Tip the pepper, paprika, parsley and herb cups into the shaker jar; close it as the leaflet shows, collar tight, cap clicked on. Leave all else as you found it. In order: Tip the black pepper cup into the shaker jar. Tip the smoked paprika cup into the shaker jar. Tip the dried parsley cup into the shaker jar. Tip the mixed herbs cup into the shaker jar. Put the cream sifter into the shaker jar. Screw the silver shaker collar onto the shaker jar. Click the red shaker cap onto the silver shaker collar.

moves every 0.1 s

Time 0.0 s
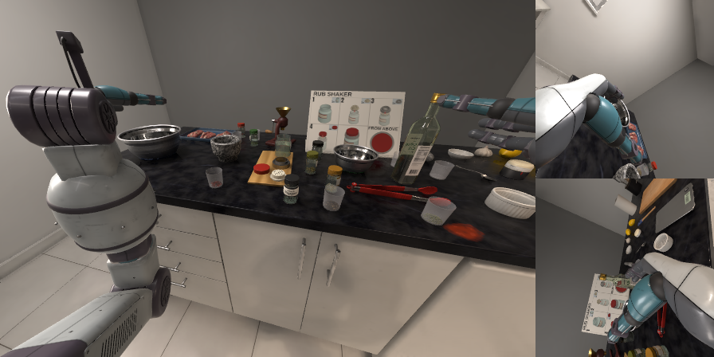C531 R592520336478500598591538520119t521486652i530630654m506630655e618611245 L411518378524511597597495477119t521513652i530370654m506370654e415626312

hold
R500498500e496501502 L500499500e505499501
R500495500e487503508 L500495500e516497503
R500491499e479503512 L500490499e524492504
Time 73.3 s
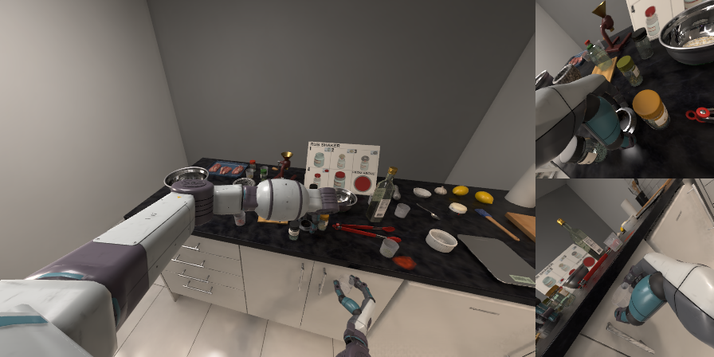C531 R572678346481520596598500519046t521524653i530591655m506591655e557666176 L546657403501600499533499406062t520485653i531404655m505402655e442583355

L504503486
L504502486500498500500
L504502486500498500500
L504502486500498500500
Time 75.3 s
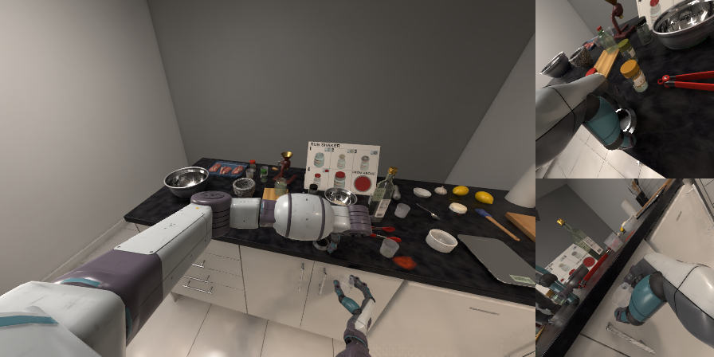C531 R572678346481520596598500519046t521524653i530591655m506591655e557666176 L558657377501600499548499412062t520485653i531404655m505402655e455591351

L513502494501504500500
L513502496501506500500
L514503497500507500500
L514502498500508500500t504464493
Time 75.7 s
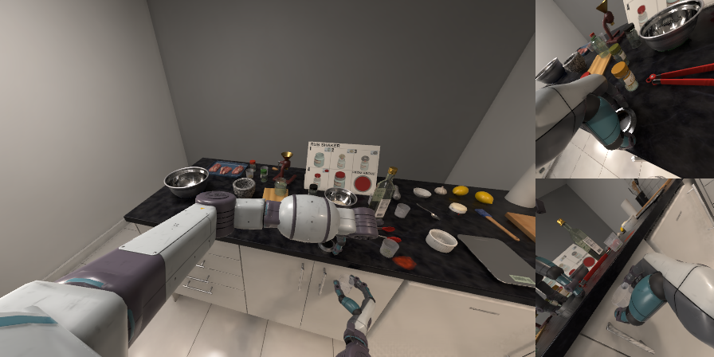C531 R572678346481520596598500519046t521524653i530591655m506591655e557666176 L563657376501600499542499409062t520485653i531405655m505401655e459591351

L515502498500508500500
L514502498501508500500
L514502499501507500500
L514502498500507500500
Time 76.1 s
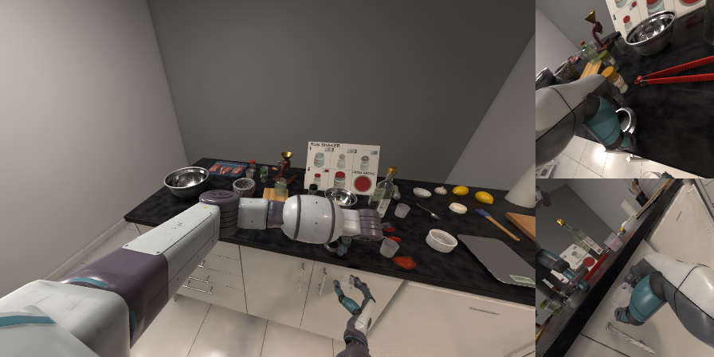C531 R572678346481520596598500519046t521524653i530591655m506591655e557666176 L569657375501600500530499405062t520485653i531405655m505402655e461590351

L514502497500506499500
L514502497500504499500
L514502496500503500500
L514503494500503500500
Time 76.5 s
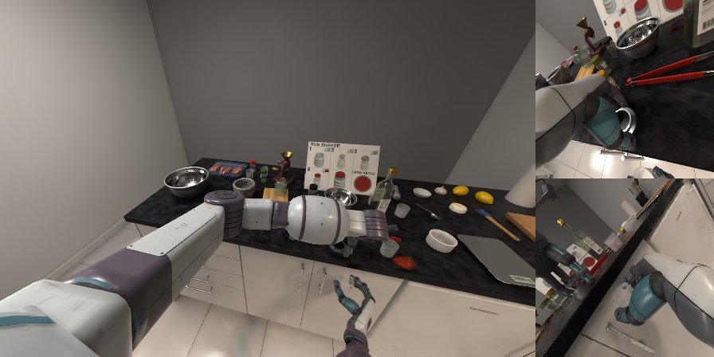C531 R572678346481520596598500519046t521524653i530591655m506591655e557666176 L575657373501600499524499403062t520485653i531405655m505402655e465590350

L513502493
L512502492500501500500
L511503491
L510503490
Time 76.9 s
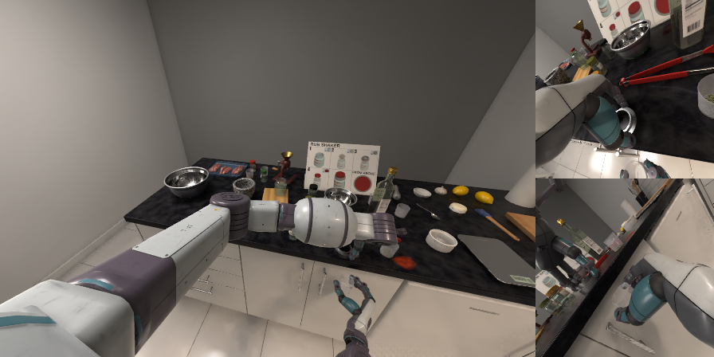C531 R572678346481520596598500519046t521524653i530591655m506591655e557666176 L579657370501600499522499403062t520485653i531405655m505402655e469591349

L508502491
L506502493
L504503495
Lt505465494i498521496
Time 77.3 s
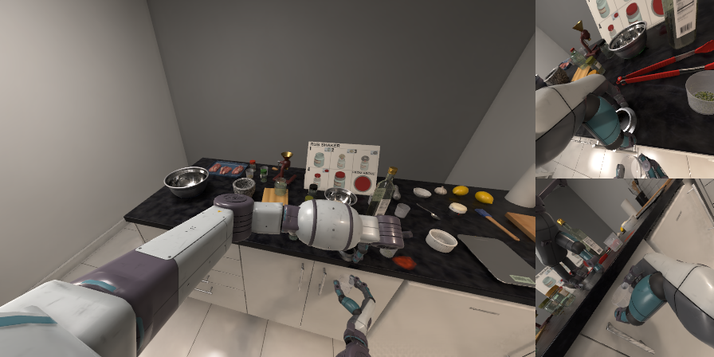C531 R572678346481520596598500519046t521524653i530591655m506591655e557666176 L581657368501600499522499403062t520485653i531405655m505402655e472592348

hold
hold
hold
R501500502 Lt504464493
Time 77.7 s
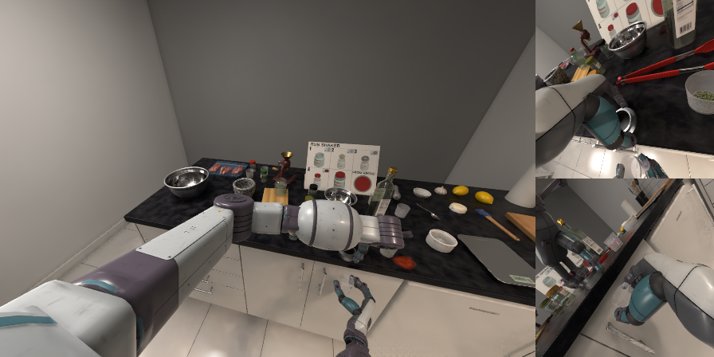C531 R572678346481520596598500519046t521524653i530591655m506591655e557666176 L582657367501600499522499403062t521485653i530404655m505402655e472592348

R501500504
R502500507
R502500510
R503500511
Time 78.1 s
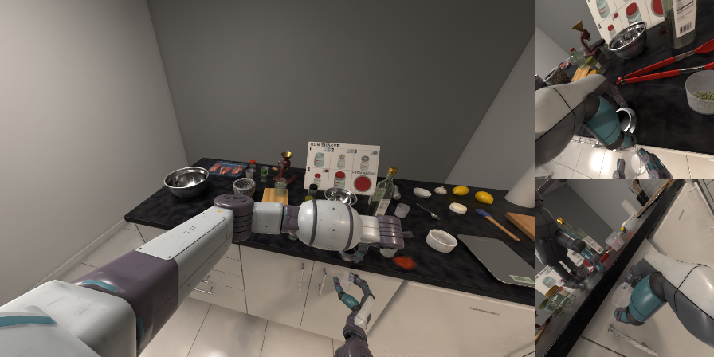C531 R573678349481519596598500519046t521524653i530591655m506591655e557666179 L582657367501600499522499403062t521485653i530404655m505402655e472592348

R503500511
R503500511e505501511
R502500510e506501510
R502501507 Lt502464493
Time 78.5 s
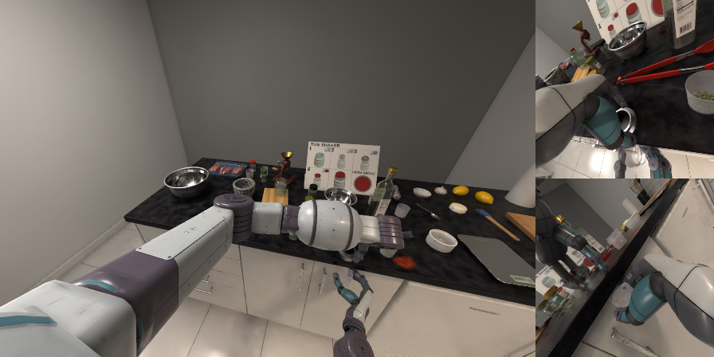C531 R574678353481520596598500519046t521524653i530591655m506591655e559667183 L581657367501600499522499403062t521485653i530404655m505402655e472592348

R501501505499500500500
hold
hold
hold
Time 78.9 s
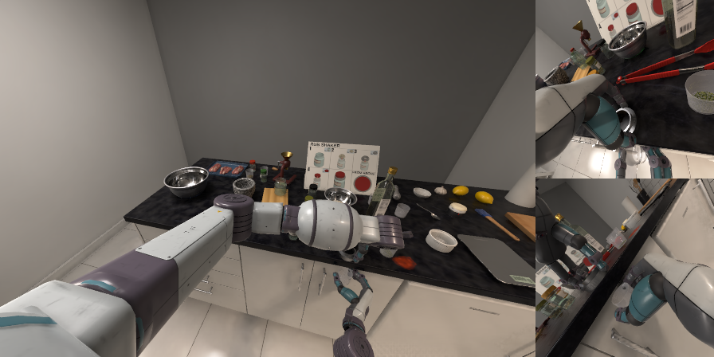C531 R575678354481520596598501519046t521524653i530590655m506591655e559667184 L581657367501600499522499403062t521485653i530404655m505402655e472592348

R499500500 L500502499
R499500498 L501502498500500501500
L503502497
R500500499 L504501495
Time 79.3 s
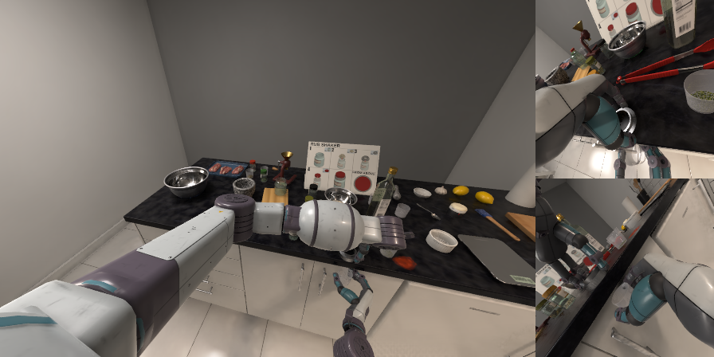C531 R574678353481520596598500519046t521524653i530590655m506591655e559667183 L582657367500600499522499403062t521485653i530404655m505402655e473592348

L505501494
L505502494499501500500
L504501495
L504501495
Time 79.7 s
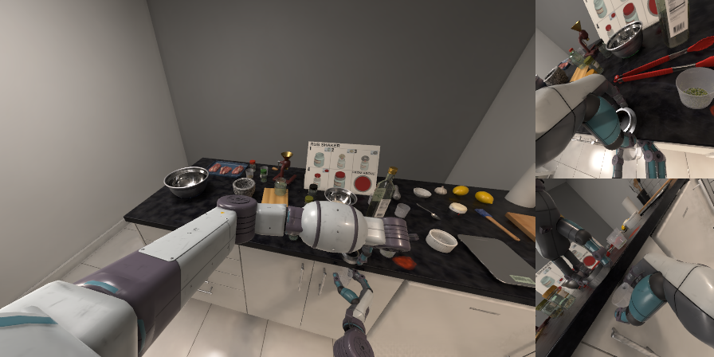C531 R574678353481520596598500519046t521524653i530590655m506591655e559667183 L584657364500600498522498402062t521485653i530404655m505402655e474592347

L505501494
R502500500 L505501494
R504500499 L505501495
R505500499 L505501495
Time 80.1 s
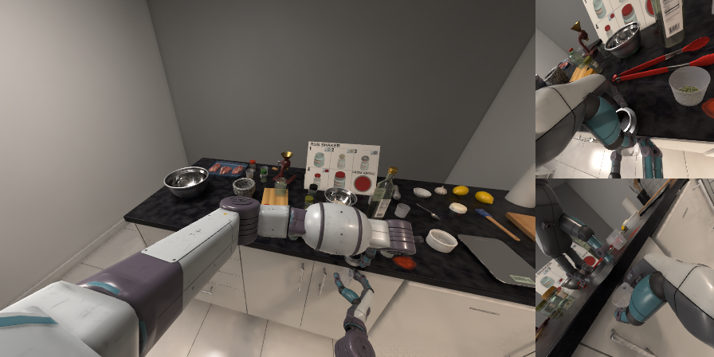C531 R575678353481520596598500519046t521524653i530590655m506591655e559666183 L586657362500600498522498402062t521485653i530404655m505402655e476593346

R505501499 L504501495
R505501499 L504501495t501464493
R505500498 L504501495e506498499
R505500498 L505501494
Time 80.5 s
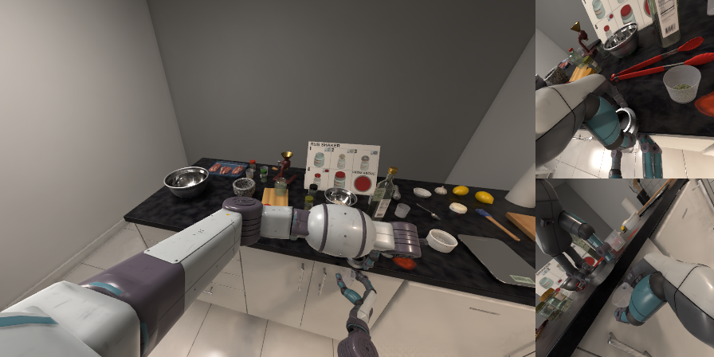C531 R577678352481520596598500519046t521524653i530590655m506591655e561666183 L588657360500600498522498402062t520485653i530405655m505402655e478593345

R506500499 L505501494
R506501499e494501499 L504501495
R506501498e489501498 L504501495
R505501498e490501498 L504501495
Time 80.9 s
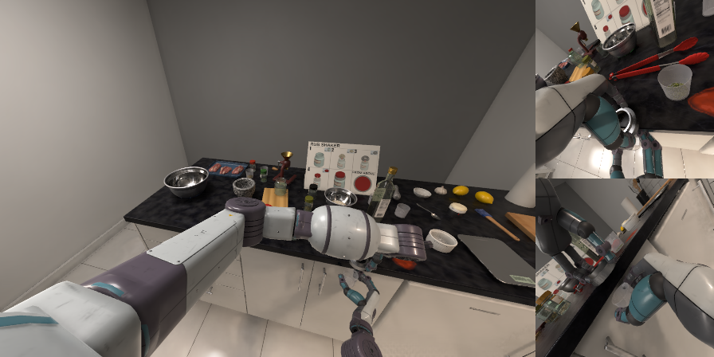C531 R580678352481520596598500519046t521524653i530590655m506591655e559666182 L589657357500600498522498402062t520485653i530405655m505402655e480593345

R505500498 L505501494
R505501498 L505502495
R506500499 L505501495
R506500499 L504501495
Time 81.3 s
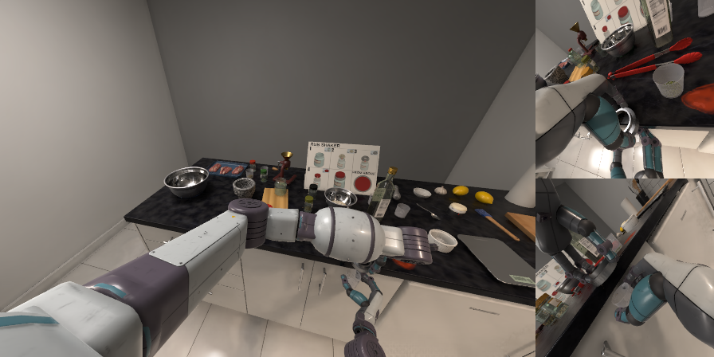C531 R582678351481520596598500519046t521524653i530590655m506591655e559666182 L591657355500600498522498402062t520485653i530405655m505402655e482594344

R506500499 L504501495
R507500498 L505501495
R507500498 L505501495
R508500498 L505501495
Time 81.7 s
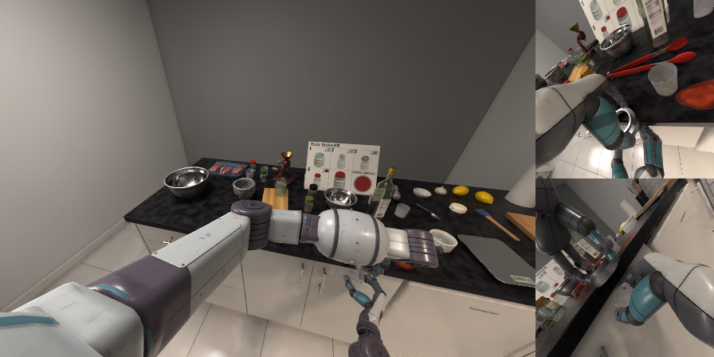C531 R585678350481520596598500519046t521524653i530590655m506591655e560666181 L593657353500600498522498402062t520485653i530404655m505402655e484594343

R508500498 L504501495t503465494i500521496
R507500498 L504501495
R507501498 L504501495
R508501499e498500499 L505501495
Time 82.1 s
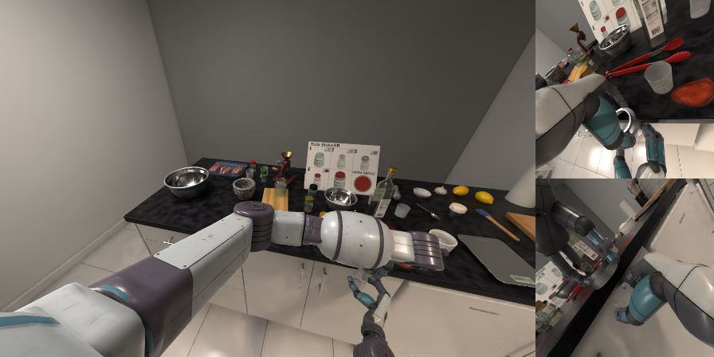C531 R588678350481520596598500519046t521524653i530590655m506591655e562666180 L595657351500600498522498402062t520485653i530405655m505402655e486594342

R508500499e494501500 L505501494
R507500498e494501499 L505501494
R508500497e499500498 L505502495
R508500498e503499499 L505501495
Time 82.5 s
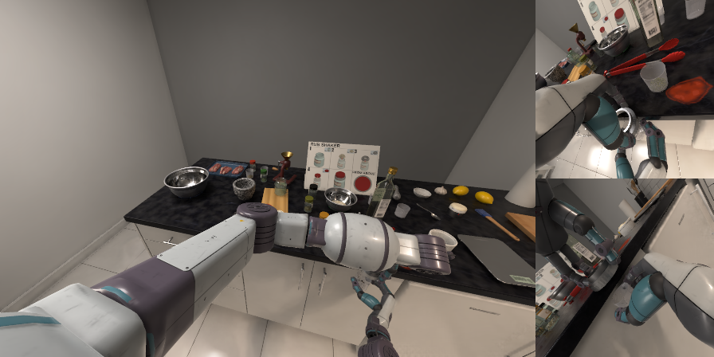C531 R591678349481520596598500519046t521524653i530590655m506591655e561666180 L597657349500600498522498402062t520485653i530405655m505402655e489595341

R509500498e505499499 L505501495
R509500498e506499499 L505502495
R509500498e506499498 L504501495
R509500498e506499499 L504501494
